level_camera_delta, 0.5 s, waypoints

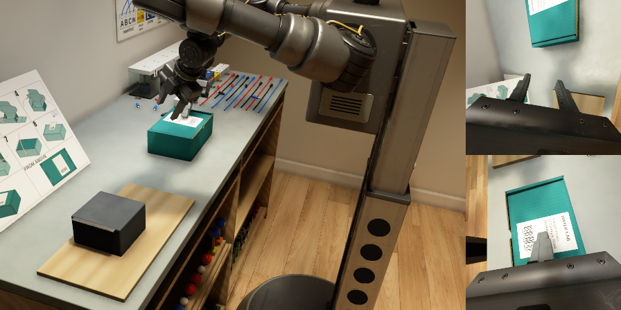R -112 568 1312, -17 78 -60, -96 0 27, 0. L -140 458 1092, -38 88 29, 70 47 -54, 50. Base. Camera 663, 4 47 88, 100 -8 0

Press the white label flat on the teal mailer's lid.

R537498490501500499500 L499500499500500500500 B500500500
